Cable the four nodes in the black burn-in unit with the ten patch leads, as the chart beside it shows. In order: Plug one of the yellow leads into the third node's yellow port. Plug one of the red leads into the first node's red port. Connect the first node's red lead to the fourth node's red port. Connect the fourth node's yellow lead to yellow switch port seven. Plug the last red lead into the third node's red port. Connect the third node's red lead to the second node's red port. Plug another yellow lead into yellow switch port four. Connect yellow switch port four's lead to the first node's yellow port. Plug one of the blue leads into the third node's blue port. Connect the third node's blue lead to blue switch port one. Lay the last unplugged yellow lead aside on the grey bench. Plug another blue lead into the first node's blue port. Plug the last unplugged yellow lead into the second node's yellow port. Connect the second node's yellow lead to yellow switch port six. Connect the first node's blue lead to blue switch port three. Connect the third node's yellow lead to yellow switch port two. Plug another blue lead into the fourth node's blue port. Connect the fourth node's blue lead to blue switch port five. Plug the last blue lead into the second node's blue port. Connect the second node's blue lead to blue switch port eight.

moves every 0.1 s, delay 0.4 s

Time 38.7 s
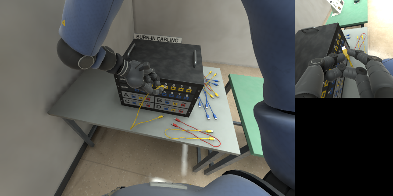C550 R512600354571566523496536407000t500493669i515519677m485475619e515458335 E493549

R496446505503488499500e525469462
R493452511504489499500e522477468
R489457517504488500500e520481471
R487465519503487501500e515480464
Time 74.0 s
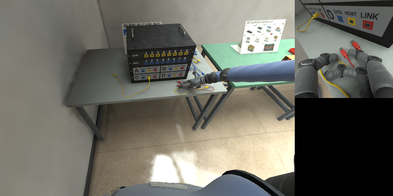C550 R570689440432565534566532568003t500472669i515520678m485475619e662560330 E493549

hold
hold
Ri500501500
hold
Ri500502499
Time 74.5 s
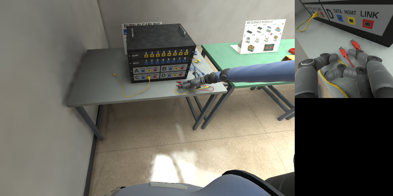C550 R570690440432565535566532568003t500472669i515520678m485475619e662560330 E493549

R499499499
R499500499i500502500
Ri500501501
Ri500500502
Ri500500503
hold
Ri500502503
Rt500515501i500502500
Rt500517498i500488496
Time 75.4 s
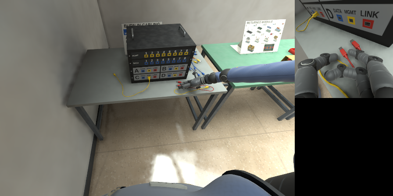C550 R570690440432565535566532568003t500472669i515520678m485475619e662560331 E493549

Rt500518497i500481492
Rt500519495
Rt500522490
Rt500522490
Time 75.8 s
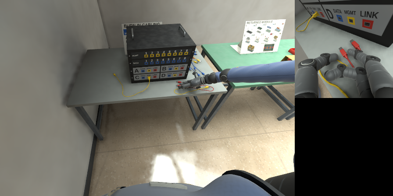C550 R570690440432565535566532568000t500475670i515518679m485475619e662560330 E493549

Rt500522489
Rt500522489
Rt500522489
Rt500522488
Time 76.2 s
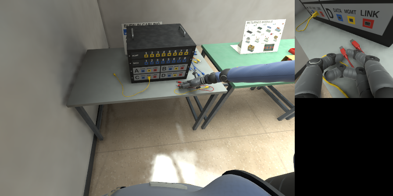C550 R570690440432565535566532568000t500489670i515515678m485475619e662560331 E493549

hold
hold
hold
R504492498
R507481497
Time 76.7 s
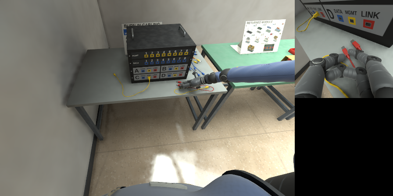C550 R570689440432565535565532568000t500495671i515521679m485475619e662560331 E493549

R509464495500502500500
R510453493499504501500e517479480
R507446494497509503500
R500444497494515504500
